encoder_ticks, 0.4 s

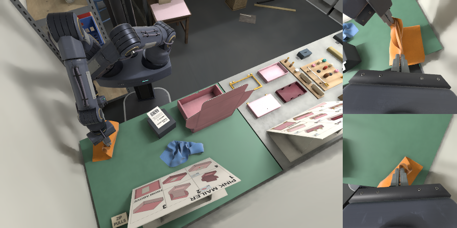R joints -34 49 -38 95 7 34 -33, 539 -166 932, 19 -5 -98, 54 -83 15, 2. L joints -44 69 26 90 93 -69 -77, 406 -193 937, 63 9 -77, -15 -96 -23, 2. Torso joints 562. Base. Camera 857 116 1754, -45 6 -89, 19 98 -3
1665,2604,1612,3131,2124,2440,1675,2,1544,2838,2339,3072,3103,1261,1177,2,562,0,0,2048

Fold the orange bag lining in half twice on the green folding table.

1745,2626,1648,3111,2030,2397,1443,0,1508,2937,2340,2925,3121,1234,847,5,563,0,0,2048
